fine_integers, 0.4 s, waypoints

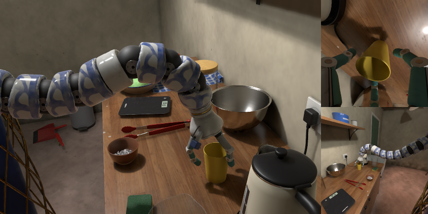R 742 333 83, 21 17 -96, -92 36 -14, 94, tips 0 -55 147, 48 28 147, -47 28 147. Camera 1016 -288 594, -53 72 -46, 83 56 -8
74223,33281,8260,-16371,23544,323,9389,0,-5489,14685,4755,2781,14664,-4747,2751,14667

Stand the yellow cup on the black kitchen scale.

74164,33249,7953,-16359,23531,330,8493,0,-4989,14685,4355,2481,14664,-4347,2451,14667
